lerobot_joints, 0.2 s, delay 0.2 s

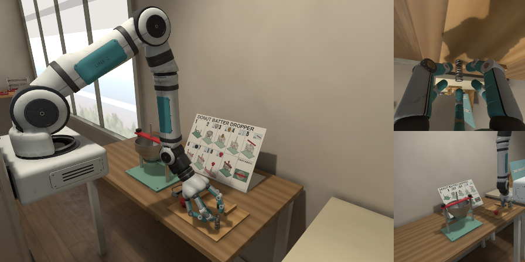R joints 12 51 127 -119 37 140, 458 -222 66, 20 -58 -79, 76 -41 50, 53, tips 0 -35 147, 33 -11 146, 21 28 147, -20 28 146, -33 -11 147. Torso joints 786. Base. Camera -89 -682 609, 68 66 -32, 70 -72 -1
{"j1.pos": 12.4, "j2.pos": 50.5, "j3.pos": 126.9, "j4.pos": -118.7, "j5.pos": 36.8, "j6.pos": 140.5, "grip.pos": 34, "thumb_x.pos": 0.0, "thumb_y.pos": -34.6, "thumb_z.pos": 146.7, "index_x.pos": 32.9, "index_y.pos": -10.9, "index_z.pos": 146.2, "middle_x.pos": 20.9, "middle_y.pos": 28.0, "middle_z.pos": 146.9, "ring_x.pos": -20.4, "ring_y.pos": 28.0, "ring_z.pos": 146.3, "little_x.pos": -32.8, "little_y.pos": -10.9, "little_z.pos": 146.6, "t1.pos": 785.8, "forward.pos": 0.0, "left.pos": 0.0, "turn_left.pos": 0.0}

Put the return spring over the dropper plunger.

{"j1.pos": 13.8, "j2.pos": 54.0, "j3.pos": 124.4, "j4.pos": -121.4, "j5.pos": 37.2, "j6.pos": 142.0, "grip.pos": 34, "thumb_x.pos": 0.0, "thumb_y.pos": -34.4, "thumb_z.pos": 146.3, "index_x.pos": 33.0, "index_y.pos": -10.8, "index_z.pos": 146.2, "middle_x.pos": 20.9, "middle_y.pos": 27.9, "middle_z.pos": 146.9, "ring_x.pos": -20.5, "ring_y.pos": 28.1, "ring_z.pos": 146.4, "little_x.pos": -33.2, "little_y.pos": -10.2, "little_z.pos": 146.5, "t1.pos": 785.8, "forward.pos": -0.1, "left.pos": 0.0, "turn_left.pos": 0.0}
